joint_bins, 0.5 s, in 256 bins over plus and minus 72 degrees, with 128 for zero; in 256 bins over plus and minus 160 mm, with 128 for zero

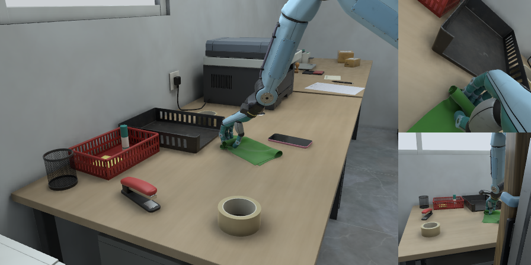R joints -13 49 -17 112 -20 -18 33, 854 -64 14, 1 0 -100, 99 -10 1, 18, tips 17 35 121, 21 67 124, 5 69 124, -12 69 122, -28 71 109. Torso joints 593. Camera 422 1000 483, 44 -83 -35, -89 -46 -2

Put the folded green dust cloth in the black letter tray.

127 128 127 130 129 127 128 12 128 131 127 127 123 127 128 122 128 128 124 128 129 123 128 128
